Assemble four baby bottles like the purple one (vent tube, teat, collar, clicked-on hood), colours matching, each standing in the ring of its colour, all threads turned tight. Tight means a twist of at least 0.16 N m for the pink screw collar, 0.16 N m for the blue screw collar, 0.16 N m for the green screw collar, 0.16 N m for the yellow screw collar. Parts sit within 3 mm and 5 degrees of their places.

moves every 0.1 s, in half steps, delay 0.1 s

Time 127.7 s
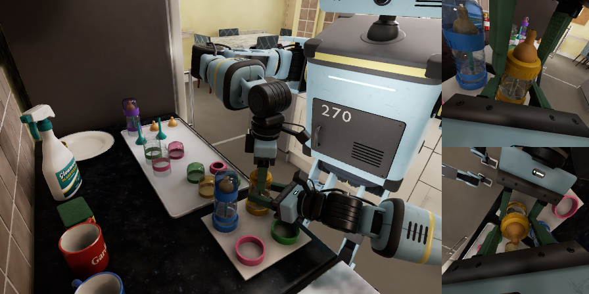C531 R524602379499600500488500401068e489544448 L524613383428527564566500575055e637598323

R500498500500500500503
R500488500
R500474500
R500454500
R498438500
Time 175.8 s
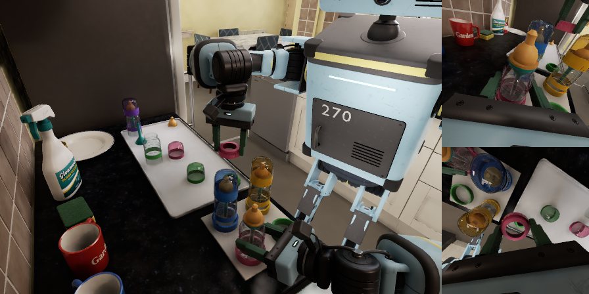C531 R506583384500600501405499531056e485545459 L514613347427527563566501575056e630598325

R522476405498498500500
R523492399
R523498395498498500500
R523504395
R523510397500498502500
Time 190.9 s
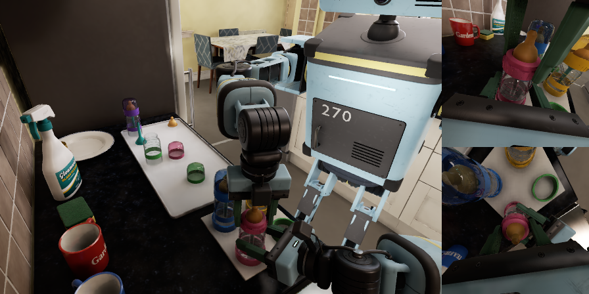C531 R516601343499600500599501487056e508551420 L514613347427527563566501575056e630597325

R498502500500608500500
R498502500500608500500
R498502500500610500500
R498502500500604500500
R498502500500580500500e500494500
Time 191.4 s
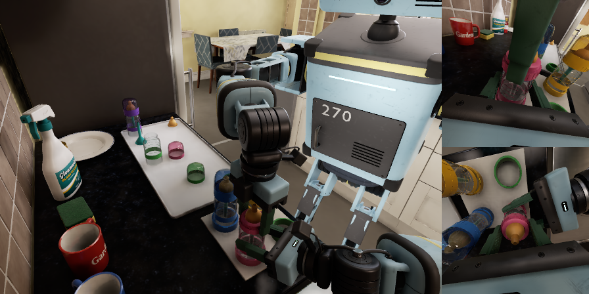C531 R516601343499600500531501405056e508552420 L514613347427528563566501575056e630597325

R498500500500554500500
R498500500500542500500
R498500500500540500500
R498500500500538498500
R498500500500538498500
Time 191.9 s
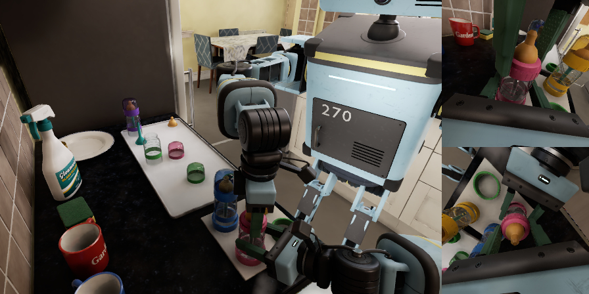C531 R516601343499600500488500401056e508551420 L514613347427528563566501575056e630597325

R498500500500540500500
R498502500500540500500
R498500500500538500500
R498500500500538500500
R498500500500540500500
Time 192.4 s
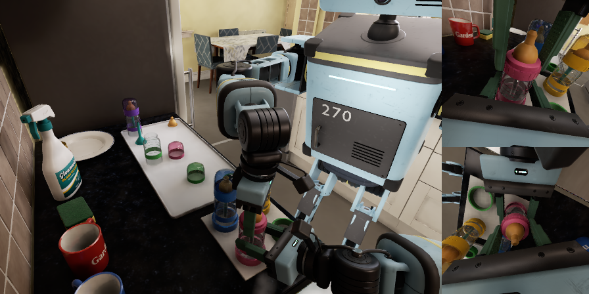C531 R516601343499600500453500412056e508551420 L514613347428528563566501575056e630597325

R498500500500538500500
R498500500500530500500
R500500500500488500500 L500500500500500500500
hold
hold
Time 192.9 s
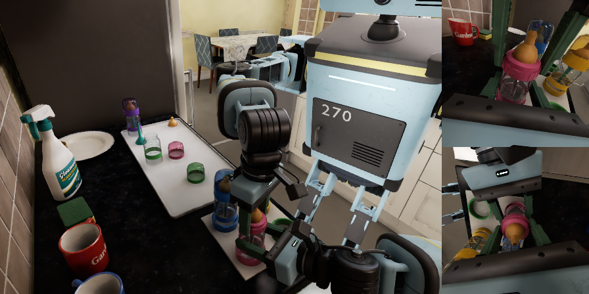C531 R516601343499600500444500417056e508551420 L514613347427528563566501575056e630597325

hold
hold
R500500500500498500512
hold
hold
hold
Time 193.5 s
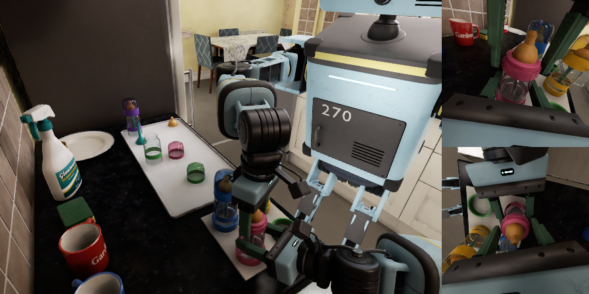C531 R516602343499600500445500416068e508551420 L514613347428527563566501575056e630597325

R500494500500500500503
R500484500
R500466500
R500444500
R498432504500498500500
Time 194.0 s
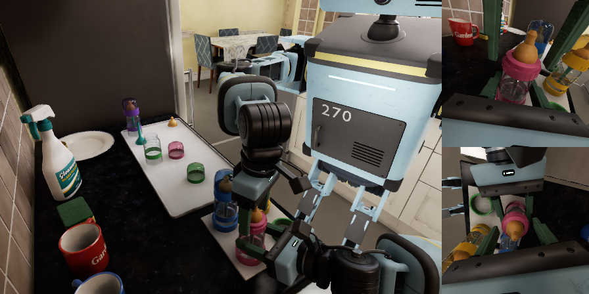C531 R516596343499600500445500416071e509547420 L514613347428528564566501575056e630597325

R493436513
R483450532500496500500
R470466556500492500500
R456480575500490500500
R451490586500488500500
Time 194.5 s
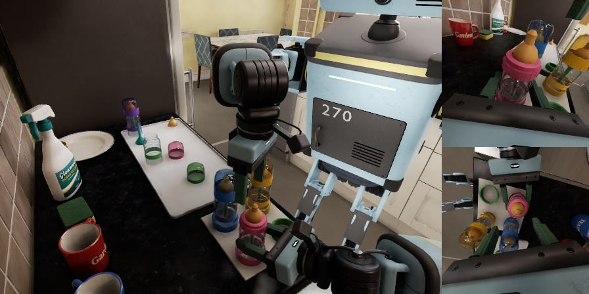C531 R509582355498600500450499413071e500541430 L514613347428527563566501575056e630597325

R451496590502488498500
R452500592502488498500
R449504590500488500500
R449508590500488500500
R449514590502488500500
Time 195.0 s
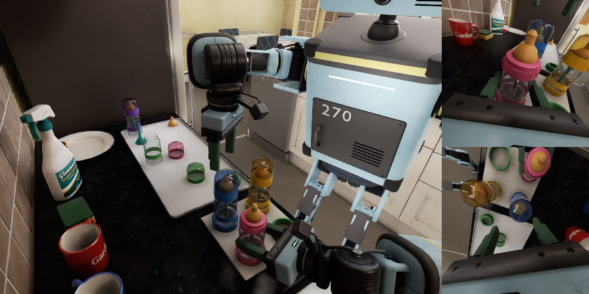C531 R496582380499600500461499408071e487544455 L514613347428527563566501575056e630597325

R451526588502488500500
R453534586502488500500
R453536584500488500500
R453536584500488500500
R453534586502488500500
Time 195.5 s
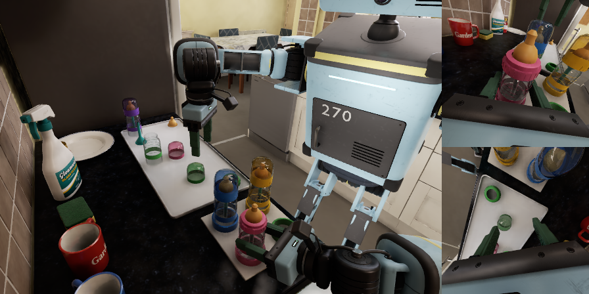C531 R482591403499600500472500404071e482550480 L514613347428528563566501575056e630597325

R453534586502488500500
R453536586500488500500e509508584
R453536586500488500500
R453534586500488500500
R455536583500488500500
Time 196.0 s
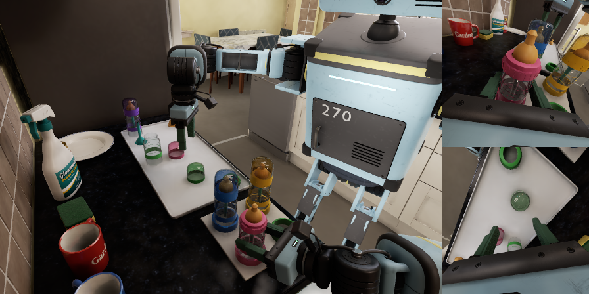C531 R469601427500600500483500401071e485553503 L514613347428528563566501575056e630597325

R454534581502490500500
R460532573502490502500
R466528560500492502500
R477524545500494500500
R485516526
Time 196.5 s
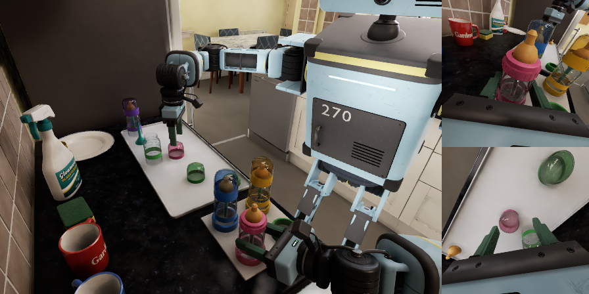C531 R460609445500600501491501400071e490555516 L514613347428528563566501575056e630597325

R493510513
R498506504
hold
R500500500
hold
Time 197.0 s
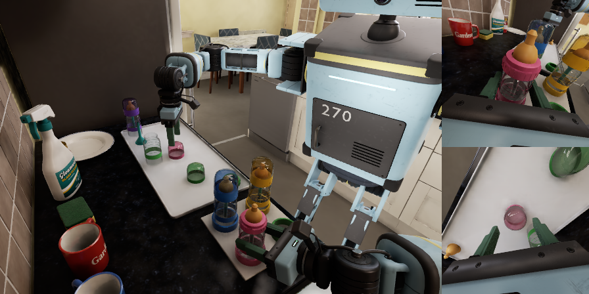C531 R458611447500600501492501400071e490555517 L514613347428528563566501575056e630597325

hold
R500510500
R500522500
R502536500
R502546498
R502544500
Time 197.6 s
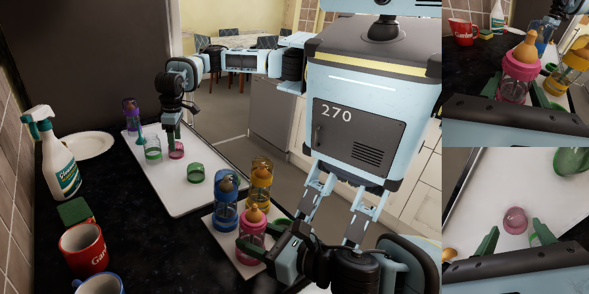C531 R459619447500600501492501400071e490557517 L514613347428528563566501575056e630597325

R500534500
R500522500
R500514500
R500506500
R500502500
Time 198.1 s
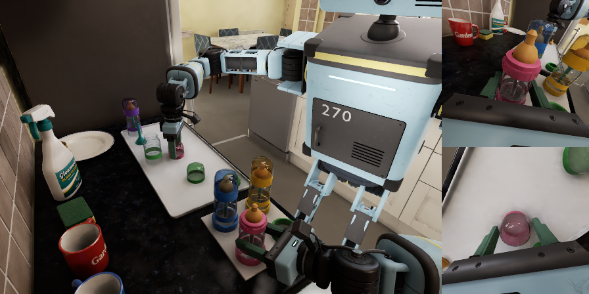C531 R459624447500600501492501400071e490558516 L514613347428528563566501575056e630597325

R500500500498500500477
hold
hold
hold
hold
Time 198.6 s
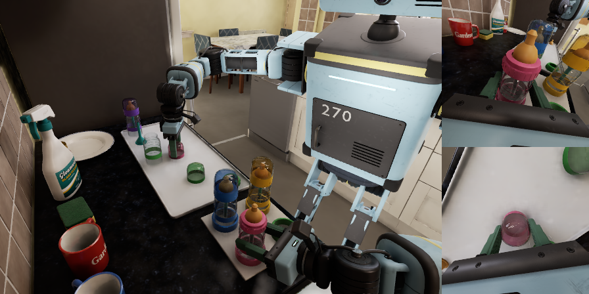C531 R459624447500600500492500400054e491558517 L514613347428528563566501575056e630597325

hold
R500488498
R502476496500498500500
R510462483502496500500e495486490
R520452466502492500500
R530448442500488500500
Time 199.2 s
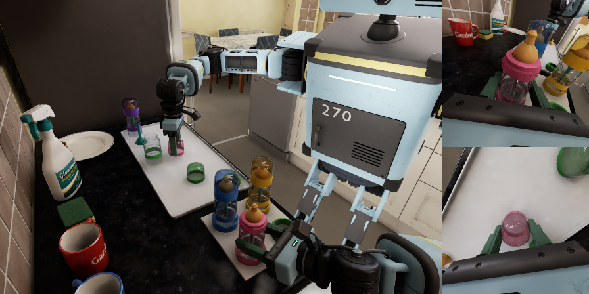C531 R461616443499600501495501400054e489556515 L514613347428528563566501575056e630597325

R540452427500484498500
R544452421500484500500
R544452419500484500500
R544452419500484500500e480484428
R546452419500482500500e484480425
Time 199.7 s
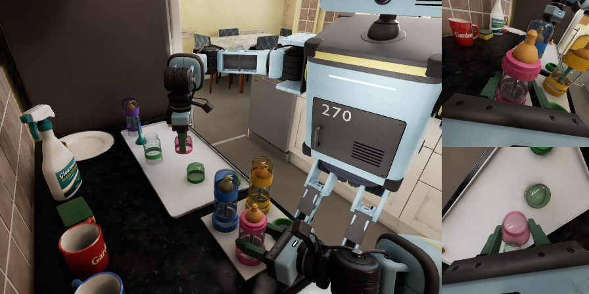C531 R471604424499600501509501400054e484554498 L514613347428527563566501575056e630597325

R546452419500482498500e488482423
R544452419500484498500e493480420
R544456421500484500500
R544452419498484500500
R544454419500484500500
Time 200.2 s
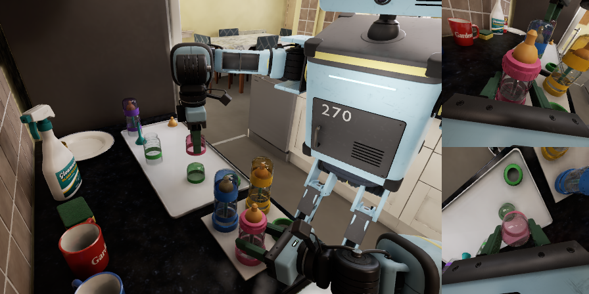C531 R485589399500600501526501403054e482548475 L514613347428528563566501575056e630597325

R544452419500482500500
R546456419500482500500
R547464416500484500500
R547478414500482500500
R549492410498480500500
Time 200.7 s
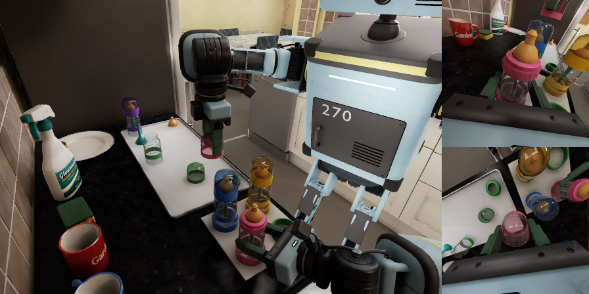C531 R498579376500600502542502409054e488542450 L514613347428527563566501575056e630597325

R550500408498482500500
R550500408498482500500
R549502410498482500500
R547508414500482500500
R540522427500484500500
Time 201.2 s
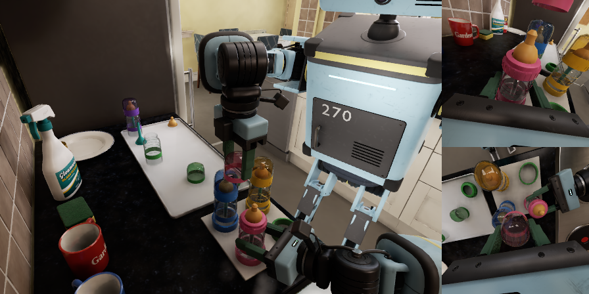C531 R511579352500600501557501418054e503541426 L514613347428527563566501575056e630597325

R530534444498488500500
R517548468498494500500
R507552487
R502542496
R500524500
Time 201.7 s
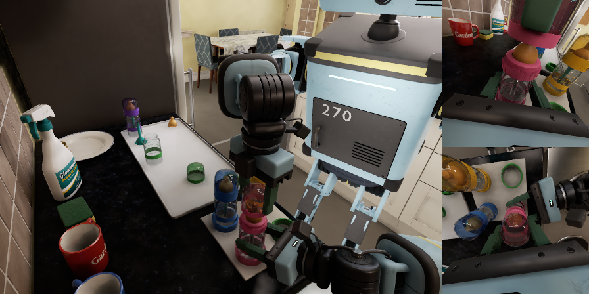C531 R516591343500600501562501422054e509546419 L514613347428528563566501575056e630597325

R500512500
R498504500500498500504
hold
R500500500
hold
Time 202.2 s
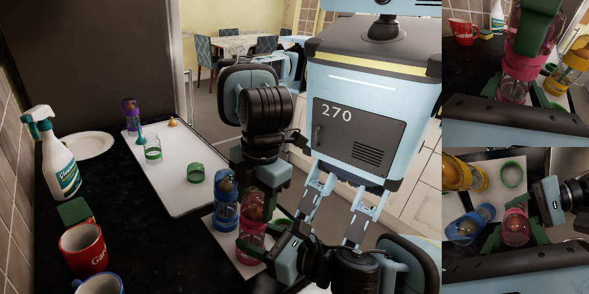C531 R516592343500600501563501422056e509547420 L514613347428528563566501575056e630597325

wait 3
R500504500
R498506502
R498508502
R500508500
R502508500
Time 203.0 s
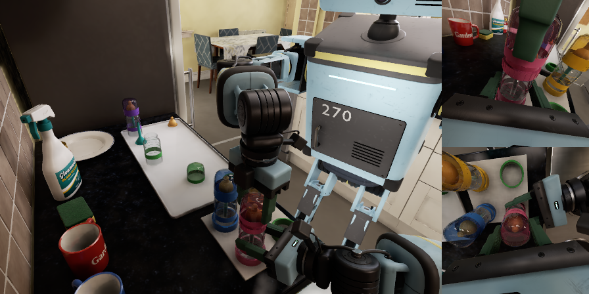C531 R516594344500600501563501422056e509548420 L514613347428528563566501575056e630597325

R500506500
hold
hold
hold
R500512500500500502490
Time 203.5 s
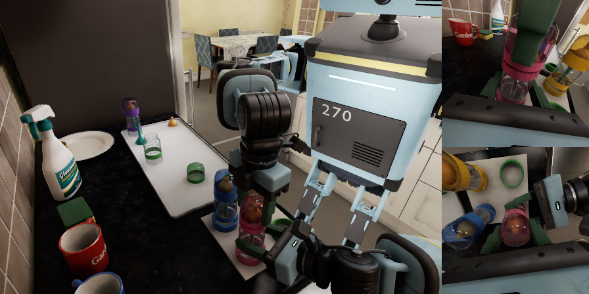C531 R515595344500600501563501422056e509548420 L514613347428528563566501575056e630597325

R500522500
R500526500500500500500
R500532500
R500534500
R500530500
R498514500
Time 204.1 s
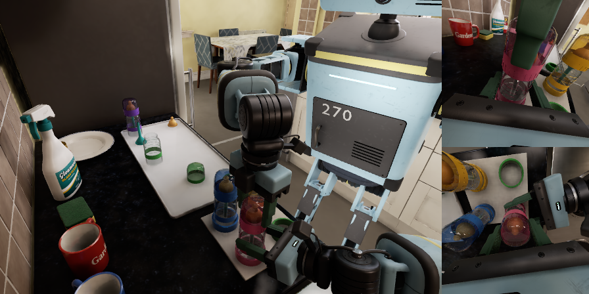C531 R516596344499600500563501422056e509549420 L514613347428527563566501575056e630597326

R498500500
R500496500
hold
hold
R500496500500500500514
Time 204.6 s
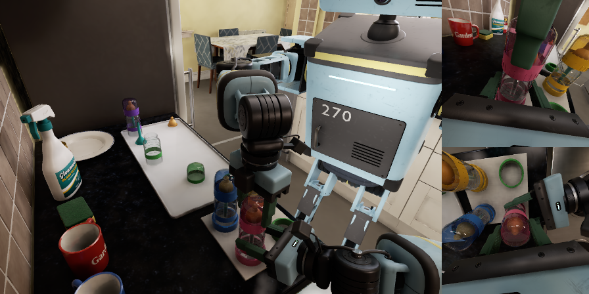C531 R516595344499600501562501422056e508549420 L514613347428527564566501575056e630597325

hold
hold
hold
R500494500 L500500500500500500518
R500482500
